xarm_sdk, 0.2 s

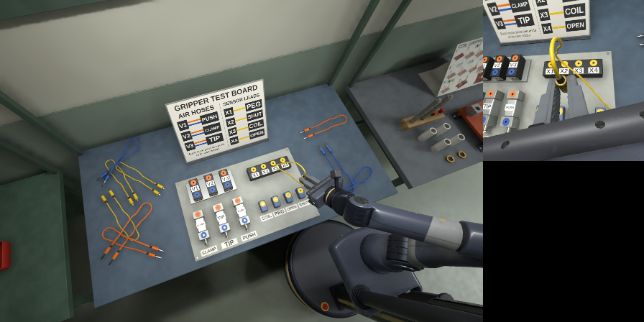R 412 273 277, 75 20 -63, 27 -96 1, 13. Base. Camera 241 605 1086, 35 -16 -92, -34 -94 3
arm.set_servo_cartesian([411.6, 273.2, 276.6, 178.9, -50.6, 16.3])
arm.set_gripper_position(97)
base.move(0.0, 0.0, 0.0)

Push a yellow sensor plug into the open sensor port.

arm.set_servo_cartesian([408.2, 278.2, 214.3, 179.2, -50.4, 16.1])
arm.set_gripper_position(3)
